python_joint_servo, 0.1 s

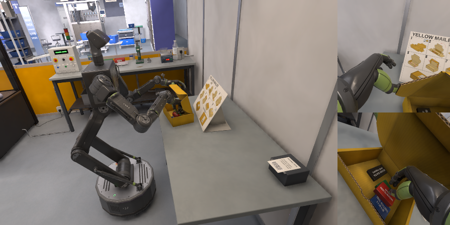R joints 44 29 -58 102 34 -62 27, 514 -39 848, 11 7 -99, 82 55 13, 11, tips 15 34 125, 24 60 125, 7 60 125, -10 40 67, -21 39 60. L joints 16 14 -3 106 21 -52 46, 591 187 926, 49 -58 -64, -86 -45 -25, 59, tips 15 -11 124, 24 -84 125, 6 -84 125, -10 -40 66, -22 -39 60. Torso joints 416. Base. Camera 286 -1303 1530, 11 88 -47, 98 -16 -8
right.servo_j([0.774, 0.509, -1.007, 1.787, 0.590, -1.074, 0.465])
right.gripper.move(0.011)
right.move_thumb(0.015, 0.034, 0.125)
right.move_index(0.024, 0.060, 0.125)
right.move_middle(0.007, 0.060, 0.125)
right.move_ring(-0.010, 0.040, 0.067)
right.move_little(-0.021, 0.039, 0.060)
left.servo_j([0.275, 0.238, -0.055, 1.851, 0.371, -0.910, 0.810])
left.gripper.move(0.059)
left.move_thumb(0.015, -0.011, 0.124)
left.move_index(0.024, -0.084, 0.125)
left.move_middle(0.006, -0.084, 0.125)
left.move_ring(-0.010, -0.040, 0.066)
left.move_little(-0.022, -0.039, 0.060)
torso.move(0.416)
base.move(0.000, 0.000, 0.000)

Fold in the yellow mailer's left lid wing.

right.servo_j([0.756, 0.511, -1.014, 1.769, 0.574, -1.051, 0.462])
right.gripper.move(0.016)
right.move_thumb(0.011, 0.029, 0.126)
right.move_index(0.024, 0.060, 0.126)
right.move_middle(0.006, 0.059, 0.125)
right.move_ring(-0.010, 0.041, 0.066)
right.move_little(-0.021, 0.039, 0.059)
left.servo_j([0.215, 0.231, -0.073, 1.920, 0.332, -0.914, 0.846])
left.gripper.move(0.060)
left.move_thumb(0.015, -0.009, 0.124)
left.move_little(-0.021, -0.039, 0.060)
